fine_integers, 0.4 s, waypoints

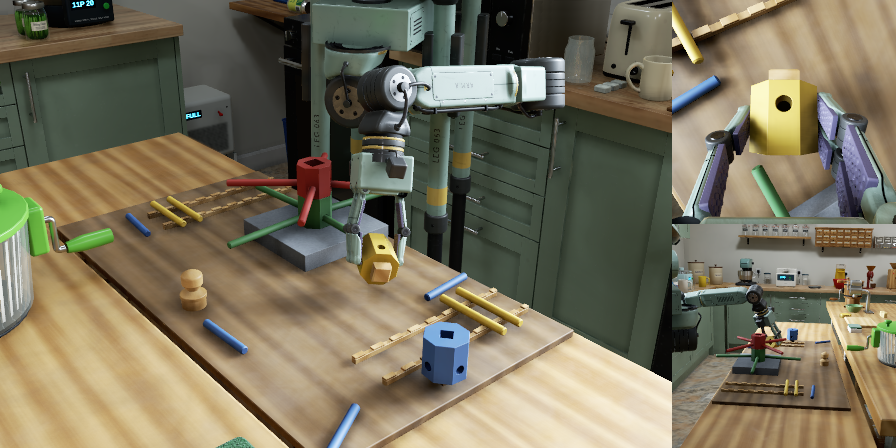R 674 200 77, 41 10 -90, 54 -82 16, 55. Base. Camera 1665 547 621, -84 -35 -43, -38 92 -1
67375,20002,7683,28887,9189,6751,5539,0,0,0

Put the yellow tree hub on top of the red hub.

68821,18595,7865,23492,13948,323,4746,-5,-1,0
